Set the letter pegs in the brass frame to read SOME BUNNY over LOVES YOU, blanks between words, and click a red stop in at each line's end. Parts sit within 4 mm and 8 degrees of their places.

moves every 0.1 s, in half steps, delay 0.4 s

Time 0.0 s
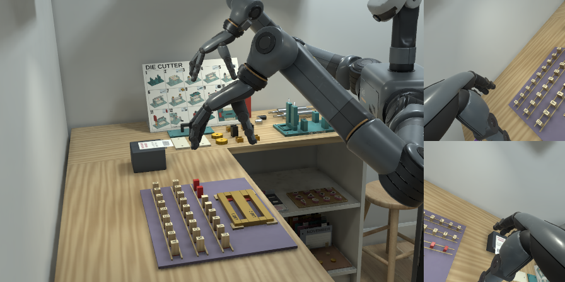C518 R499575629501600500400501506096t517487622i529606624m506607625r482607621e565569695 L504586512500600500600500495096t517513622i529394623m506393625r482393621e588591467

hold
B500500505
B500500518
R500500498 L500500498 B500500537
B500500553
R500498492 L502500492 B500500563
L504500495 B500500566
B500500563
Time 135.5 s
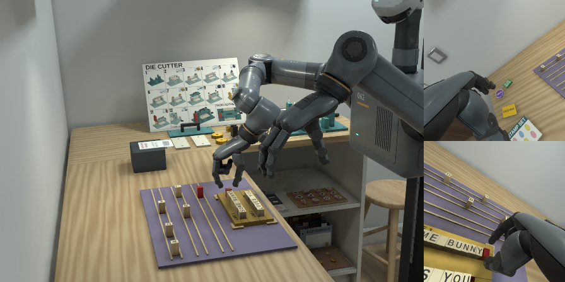C518 R507643589501600499400501508013t517526624i525567625m506544575r487540566e539579676 L536586473500600500596500528096t517513622i529394623m506393625r482393621e630591458

R502512501t500505500i500493500
R500506500t500505500i500493500
Rt500503499i500496498m500500499
R501504498m500500498r500500499 L501500498
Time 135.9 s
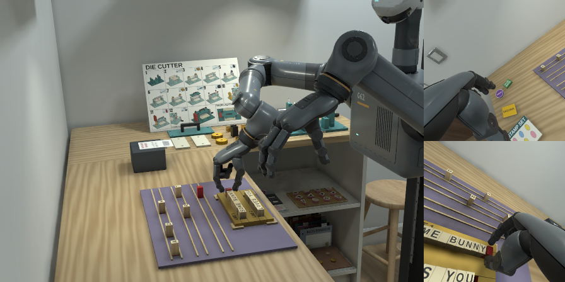C518 R507647589501600499400501508009t517529624i525563625m506544575r487540566e538581676 L536586473500600500596500528096t517513622i529394623m506393625r482393621e630591458

Rm500500497r500500498
hold
hold
R500500500
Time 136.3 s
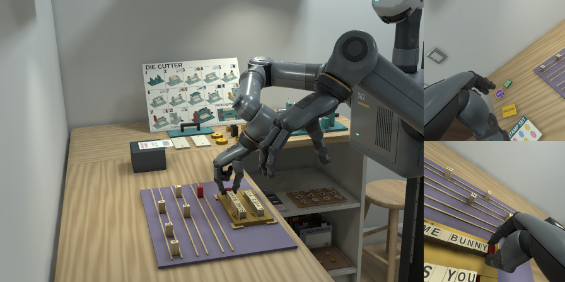C518 R507649589500600499400500508004t517531624i525560626m506544575r487540566e538581676 L536586473500600500596500528096t517513622i529394623m506393625r482393621e630591458

R500498500
R500494500
R500490500
R500488500 L500500500
hold
Rt501503499m500500499r500500499
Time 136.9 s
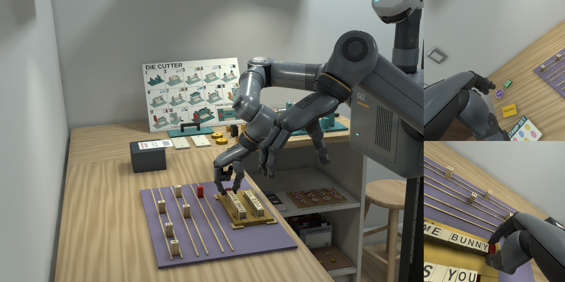C518 R507649589501600499400501508004t516531624i525560625m506544572r487540564e538581676 L536586473500600500596500528096t517513622i529394623m506393625r482393621e630591458

R500496500
L499500502
hold
hold
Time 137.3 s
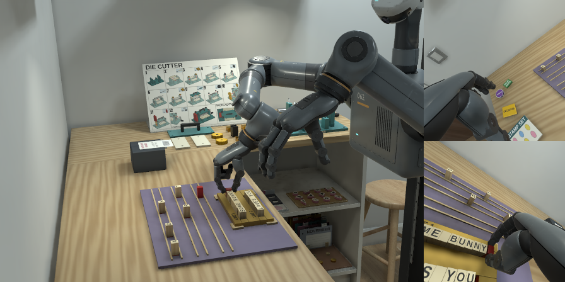C518 R507647589501600499400501508005t516531624i525560625m506544572r487540564e538581676 L536586473500600500596500528096t517513622i529394623m506393625r482393621e630591458

R496478502t501502500i500497500
R487460506t500501500i500499500
R459470516t500499500i500501500
R432492523t500494500i501508500m500500502r500500501
